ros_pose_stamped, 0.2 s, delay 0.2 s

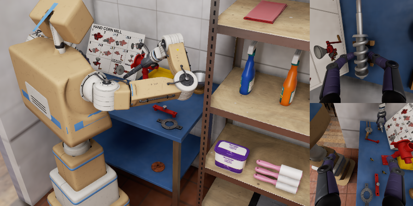R 356 -29 336, -18 76 -63, 96 28 7, 126, tips 0 -74 146, 0 74 147. L 443 604 48, 37 -7 -93, -90 -27 -34, 31, tips 0 23 146, 0 -25 146. Base. Camera -499 -1128 1104, 54 61 -57, 74 -68 -2
right_pose: {position: {x: 0.3556, y: -0.0285, z: 0.3362}, orientation: {x: -0.528, y: -0.732, z: -0.280, w: 0.326}}
right_gripper: {position: 0.1261}
right_thumb: {thumb_x: 0.0000, thumb_y: -0.0744, thumb_z: 0.1461}
right_index: {index_x: 0.0000, index_y: 0.0736, index_z: 0.1467}
left_pose: {position: {x: 0.4429, y: 0.6035, z: 0.0483}, orientation: {x: -0.779, y: 0.597, z: -0.172, w: 0.088}}
left_gripper: {position: 0.0314}
left_thumb: {thumb_x: 0.0000, thumb_y: 0.0234, thumb_z: 0.1457}
left_index: {index_x: 0.0000, index_y: -0.0246, index_z: 0.1465}
base: {forward: 0.0000, left: 0.0000, turn_left: 0.000}

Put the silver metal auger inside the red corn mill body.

right_pose: {position: {x: 0.3549, y: -0.0289, z: 0.3364}, orientation: {x: -0.528, y: -0.732, z: -0.281, w: 0.326}}
left_pose: {position: {x: 0.4419, y: 0.6029, z: 0.1011}, orientation: {x: -0.779, y: 0.597, z: -0.172, w: 0.088}}
left_gripper: {position: 0.0164}
left_thumb: {thumb_x: 0.0000, thumb_y: -0.0045, thumb_z: 0.1337}
left_index: {index_x: 0.0000, index_y: 0.0143, index_z: 0.1266}
base: {forward: -0.0002, left: 0.0002, turn_left: 0.000}
